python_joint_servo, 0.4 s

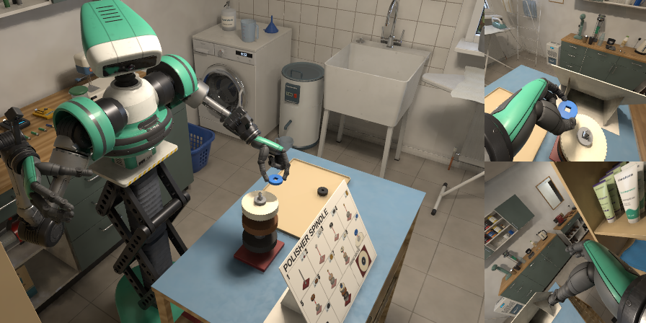R joints 12 45 62 133 64 -97 82, 342 -461 518, 81 49 -32, 51 -86 -3, 96, tips 15 -12 123, 21 106 124, 4 106 125, -13 107 122, -28 104 102. L joints 43 28 -40 119 14 -89 101, 537 63 290, 43 -53 -73, -78 -63 0, 26, tips 16 -18 124, 15 -73 125, 6 -45 63, -10 -42 56, -22 -42 51. Torso joints 385. Base. Camera 1018 -836 1076, -45 68 -58, 84 55 -2
right.servo_j([0.211, 0.779, 1.083, 2.313, 1.108, -1.691, 1.431])
right.gripper.move(0.096)
right.move_thumb(0.015, -0.012, 0.123)
right.move_index(0.021, 0.106, 0.124)
right.move_middle(0.004, 0.106, 0.125)
right.move_ring(-0.013, 0.107, 0.122)
right.move_little(-0.028, 0.104, 0.102)
left.servo_j([0.750, 0.486, -0.692, 2.074, 0.248, -1.557, 1.768])
left.gripper.move(0.026)
left.move_thumb(0.016, -0.018, 0.124)
left.move_index(0.015, -0.073, 0.125)
left.move_middle(0.006, -0.045, 0.063)
left.move_ring(-0.010, -0.042, 0.056)
left.move_little(-0.022, -0.042, 0.051)
torso.move(0.385)
base.move(0.000, 0.000, 0.000)

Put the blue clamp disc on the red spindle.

right.servo_j([0.211, 0.778, 1.084, 2.311, 1.109, -1.691, 1.429])
left.servo_j([0.754, 0.426, -0.741, 2.076, 0.182, -1.588, 1.812])
left.gripper.move(0.010)
left.move_thumb(0.017, -0.035, 0.121)
left.move_index(0.017, -0.055, 0.121)
left.move_ring(-0.011, -0.043, 0.056)
